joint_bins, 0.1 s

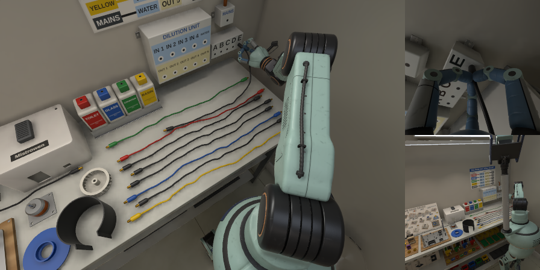R joints 46 67 72 -53 -64 -148, 650 -443 124, 100 -1 -8, -8 0 -100, 4, tips 0 -8 131, 9 4 131, -10 5 130. Torso joints 307. Base. Head -32 58. Camera 28 174 695, 45 -28 -85, -53 -85 0

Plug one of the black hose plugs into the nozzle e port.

129 127 131 128 127 127 52 128 127 128 130 129 129 126 129 129 128 128 128 128 128 128
